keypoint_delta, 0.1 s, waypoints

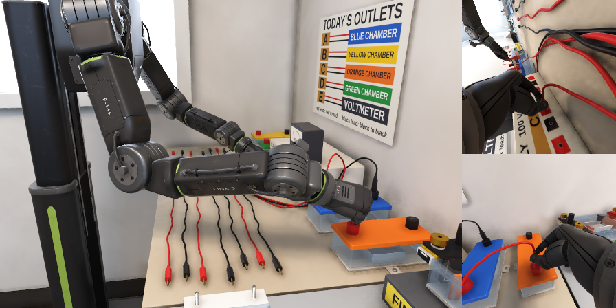R 243 292 577, 35 71 61, 91 -11 -40, 0, tips 15 34 104, 13 48 105, 6 38 53, -8 36 47, -19 35 43. L 136 366 970, 83 56 7, -8 -1 100, 0, tips 15 -32 104, 14 -49 105, 6 -37 57, -9 -35 50, -18 -34 45. Base. Camera 410, 0 30 95, 100 0 0

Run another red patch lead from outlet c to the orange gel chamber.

R501498500499501501499501501t500514494i503485494m500500500r500499501l501499501 L499499499499501501499501501t499492497i501510497m500500500r500500499l500500499 B500500500
